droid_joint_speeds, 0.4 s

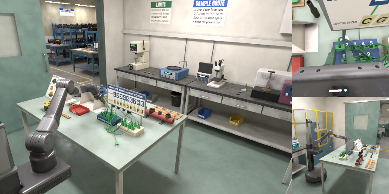R joints -32 63 42 -24 48 43, 814 324 193, 56 0 -83, 2 -100 1, 24. Torso joints 471. Base. Camera -323 -1086 948, 74 57 -36, 62 -78 4

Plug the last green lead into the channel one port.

[0.00, 0.28, -0.03, -0.11, -0.25, 0.16, 1.00, 0.000, 0.000, 0.000, 0.000]
